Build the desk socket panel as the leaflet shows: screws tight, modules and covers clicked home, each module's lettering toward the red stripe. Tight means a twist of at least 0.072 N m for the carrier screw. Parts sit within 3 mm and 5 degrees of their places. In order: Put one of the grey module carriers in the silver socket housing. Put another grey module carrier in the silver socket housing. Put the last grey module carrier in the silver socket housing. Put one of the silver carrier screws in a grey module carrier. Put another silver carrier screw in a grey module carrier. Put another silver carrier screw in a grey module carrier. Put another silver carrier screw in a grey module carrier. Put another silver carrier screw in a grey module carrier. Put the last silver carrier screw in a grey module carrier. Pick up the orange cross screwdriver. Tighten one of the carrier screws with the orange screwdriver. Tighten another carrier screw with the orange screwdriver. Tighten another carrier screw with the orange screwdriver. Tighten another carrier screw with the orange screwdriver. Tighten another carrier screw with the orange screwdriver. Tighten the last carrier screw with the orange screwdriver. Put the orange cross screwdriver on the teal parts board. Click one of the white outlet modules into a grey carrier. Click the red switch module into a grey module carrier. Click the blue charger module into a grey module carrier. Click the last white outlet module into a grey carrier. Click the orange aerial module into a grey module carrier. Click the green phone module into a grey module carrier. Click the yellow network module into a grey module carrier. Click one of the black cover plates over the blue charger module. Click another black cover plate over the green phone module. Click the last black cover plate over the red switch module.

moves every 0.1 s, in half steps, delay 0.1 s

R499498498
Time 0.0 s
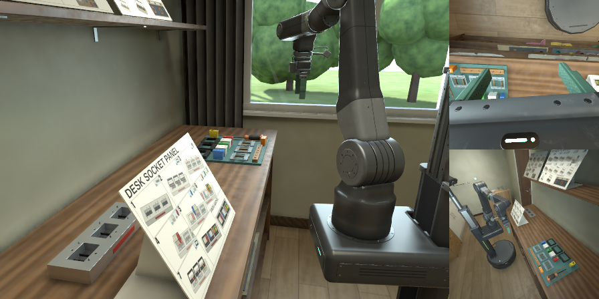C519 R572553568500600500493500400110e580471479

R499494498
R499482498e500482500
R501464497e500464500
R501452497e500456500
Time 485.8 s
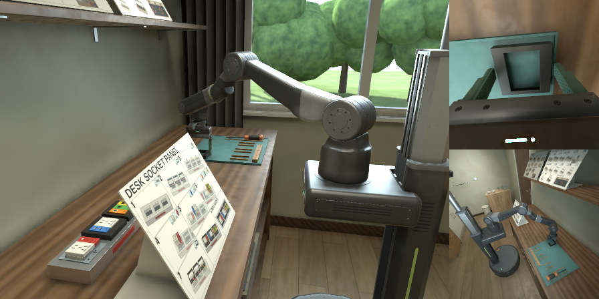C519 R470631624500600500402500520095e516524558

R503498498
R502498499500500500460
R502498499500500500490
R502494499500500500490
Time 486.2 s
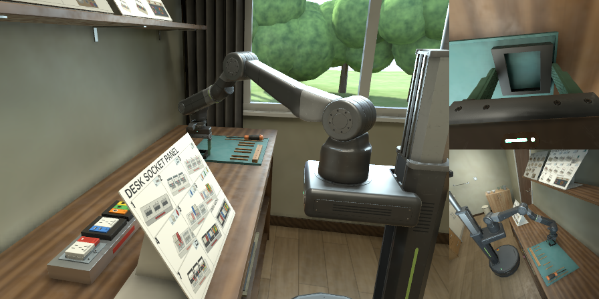C519 R470631624500600500402500520085e516524558

R500464497501500502490
R501424494
R492408463
R480422425
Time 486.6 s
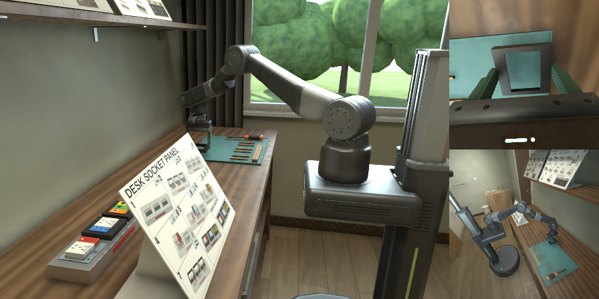C519 R470621623500600501402499520085e517518557

R470452395
R468482379
R466496373
R465498371
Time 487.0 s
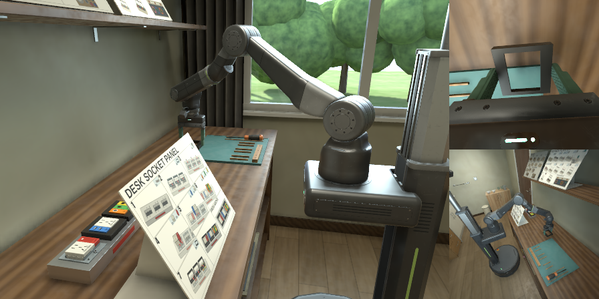C519 R463613599500600501402500520085e515502544

R465498371
R466498373
R466498373
R467498371
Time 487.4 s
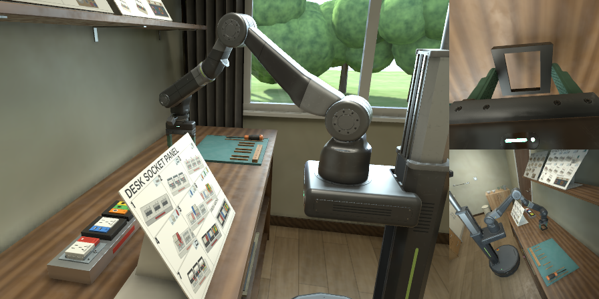C519 R455613571500600501402500520085e511495528

R467498371
R466498373
R464498374
R466500373
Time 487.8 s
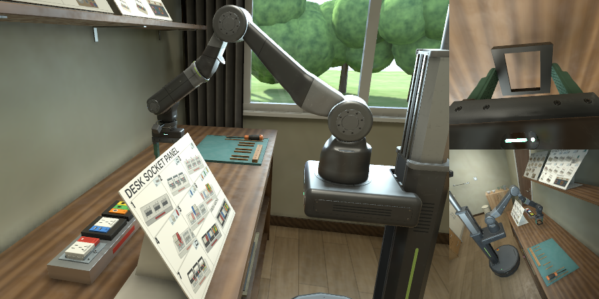C519 R448613543500600501402500520085e508491512

R466498373
R466498373
R467498374
R467500374
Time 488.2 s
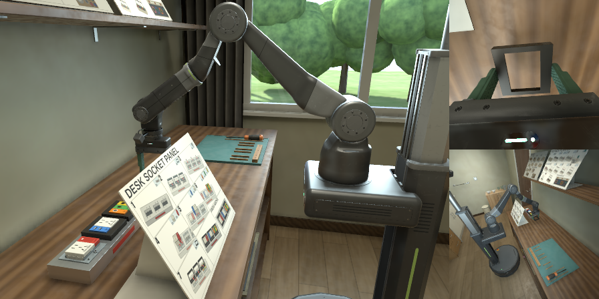C519 R440613515500600501402500520085e505490495

R465500375
R464500374
R464498374
R467498374
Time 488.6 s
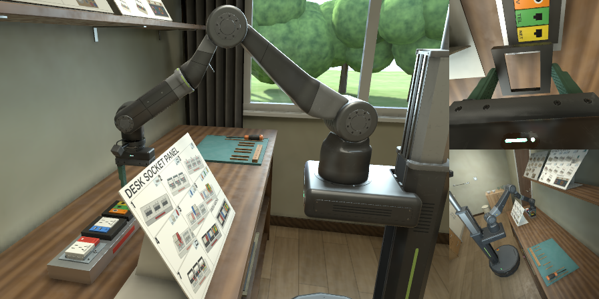C519 R431613487500600501402500520085e502494479

R468498376
R465498375
R465498375
R465498375
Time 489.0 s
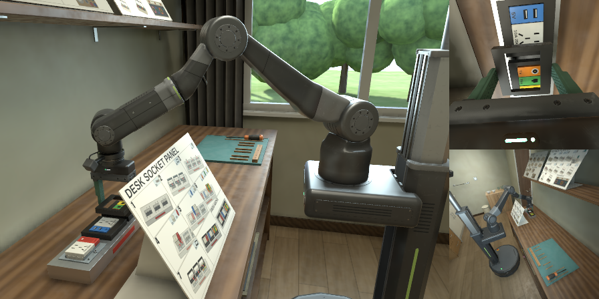C519 R424613459500600501402500520085e500500464

R465500375
R467502377
R475510401
R482520431
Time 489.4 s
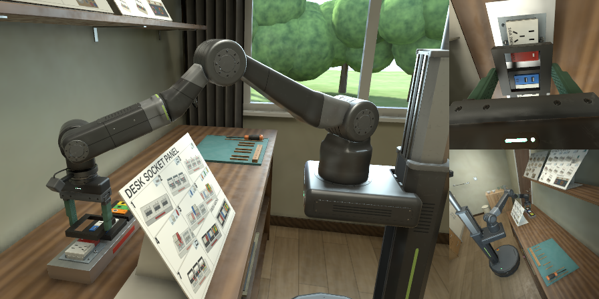C519 R415614429500600501402500520085e498517447

R490516464
hold
hold
hold
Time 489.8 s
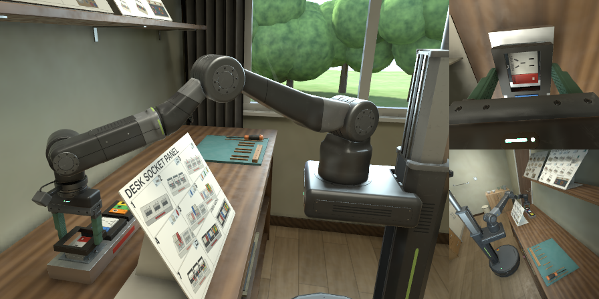C519 R414616425500600501402500520085e497521444

hold
hold
R504500505
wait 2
R502496503
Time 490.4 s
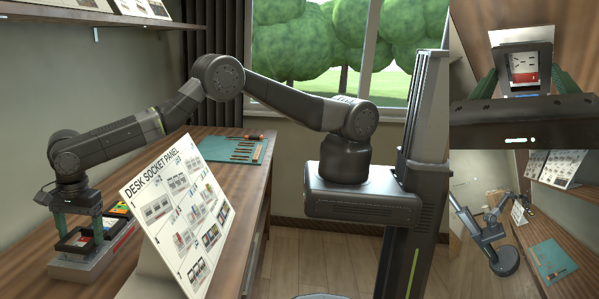C519 R414617425500600501402500520085e497521445

hold
R501500502
R502510499
R503518500
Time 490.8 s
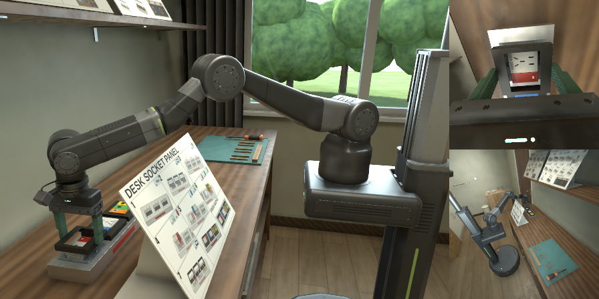C519 R414617425500600501402500520085e497521445

R503520500
R503516500
R503514500
R501512502
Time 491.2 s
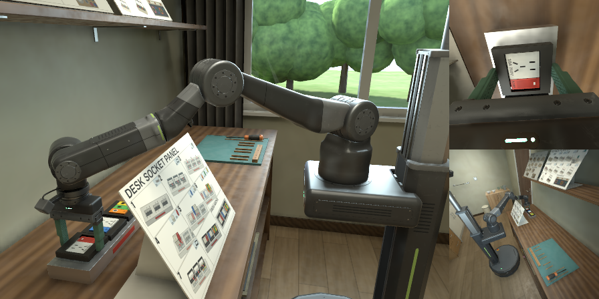C519 R414622425500600501402500520085e497524444

R501506502
hold
hold
R502514503
R502524503
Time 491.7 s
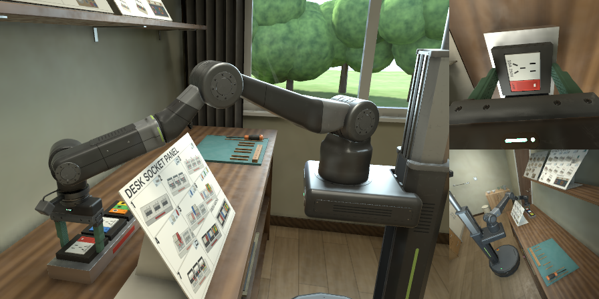C519 R414622425500600500402500520085e496525444

R502532503
R501540502
R501542502
R501538502
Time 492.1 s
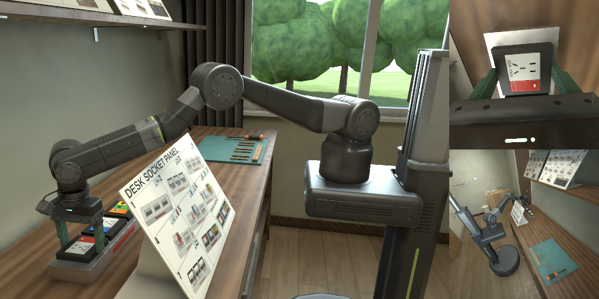C519 R414623425500600499402501520085e496526444

R502524503
R502508503
R502498503
R501492502
